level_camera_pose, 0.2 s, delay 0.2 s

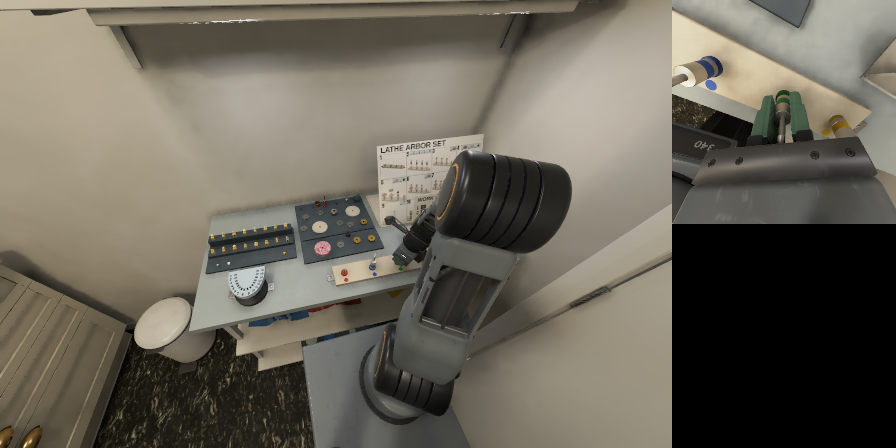R 211 618 404, -15 98 13, 67 0 74, 17. Base. Camera 664, 0 75 67, 100 0 0
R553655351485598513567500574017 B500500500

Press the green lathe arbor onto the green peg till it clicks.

R553658351485598514567500574000
